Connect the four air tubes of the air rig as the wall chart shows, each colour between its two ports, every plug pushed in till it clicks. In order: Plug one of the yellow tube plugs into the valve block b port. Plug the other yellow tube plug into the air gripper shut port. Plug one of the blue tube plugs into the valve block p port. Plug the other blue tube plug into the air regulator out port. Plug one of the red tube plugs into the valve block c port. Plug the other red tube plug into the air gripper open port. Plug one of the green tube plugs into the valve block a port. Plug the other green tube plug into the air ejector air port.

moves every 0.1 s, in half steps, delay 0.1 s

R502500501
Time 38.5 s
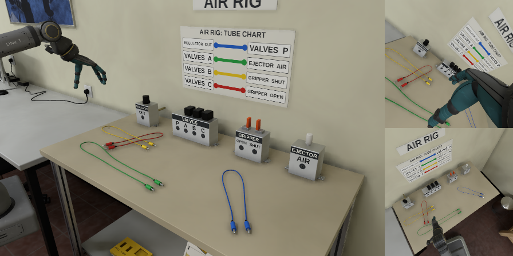C523 R405568512500600500578500562081t513490603i518589604m503590605e335544438

B502498501
B507491504
B513482509
B520473513
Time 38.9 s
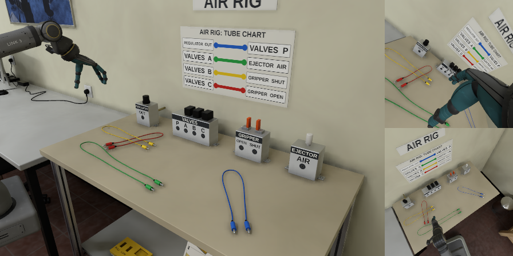C523 R406568512500600500578500563081t513490603i518589604m503590605e337544438

B527465517
R504500499 B533457521
B538451524
B541447526
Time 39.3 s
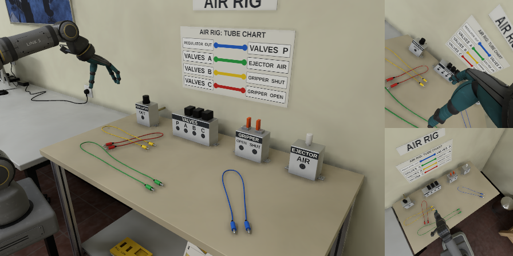C523 R421568511500600500574500567081t513490603i518589604m503590605e352544434

B543444527
B544443528
B545443528
B543445527
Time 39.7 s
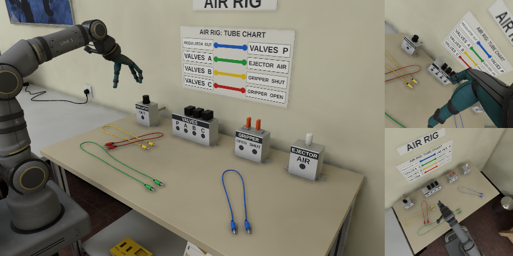C523 R442568512500600500569500572081t513490603i518589604m503590605e379544430

B540449526
B536454523
B531460520
B524467516
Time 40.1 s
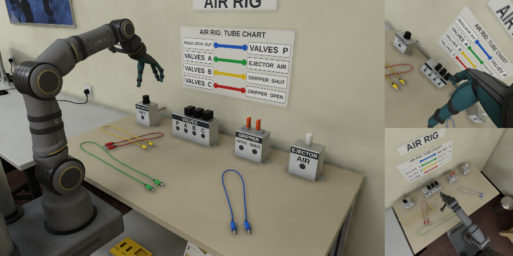C523 R461568514500600500564500577081t513490603i518589604m503590605e404544428

B518476512
B511485507
hold
hold
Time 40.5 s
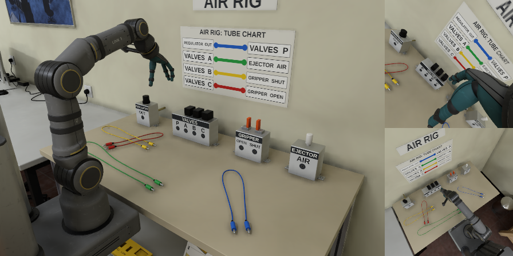C523 R469568516500600500562500579081t513490603i518589604m503590605e417544428

hold
hold
hold
hold
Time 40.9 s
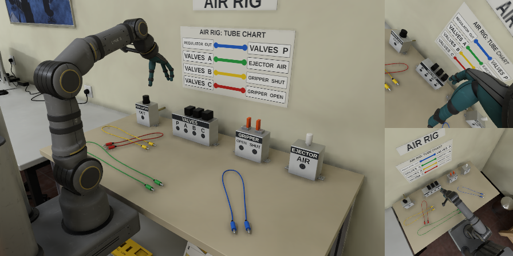C523 R468568516500600500562500579081t513490603i518589604m503590605e417544428

Ri499500500m500492500
Ri497500500m500471494
Ri496500500m501454476
Ri496500500m502458464
Rm503477467
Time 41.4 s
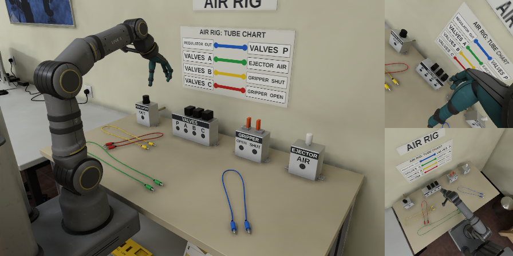C523 R468568516500600500562500579077t513490603i516589604m503570603e417544428

hold
Rm500498493
Rm500499495
R502500501m500500497
